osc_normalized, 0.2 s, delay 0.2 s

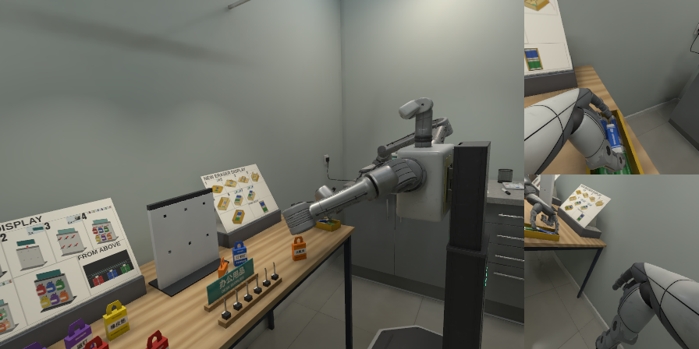R 482 -474 127, 5 20 -98, 86 49 15, 61, tips 10 -2 134, 16 104 135, 7 47 80, -11 43 71. L 514 22 47, -10 -56 -82, -100 7 7, 50, tips 11 -7 134, 18 -98 135, 7 -48 70, -12 -46 62. Base. Camera -206 1288 553, 66 -73 -17, -75 -66 -7

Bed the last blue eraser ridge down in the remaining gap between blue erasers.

[0.000, 0.000, 0.000, 0.000, 0.000, 0.000, -0.18, 0.000, 0.000, 0.000, 0.000, 0.000, 0.000, 0.000, 0.000, 0.000, 0.000, 0.000, 0.000, 0.045, -0.007, 0.004, -0.012, -0.081, -0.002, 0.03, 0.000, 0.000, 0.000, 0.000, 0.000, 0.000, 0.000, 0.006, 0.004, -0.005, 0.007, 0.004, 0.000, 0.000, 0.000]
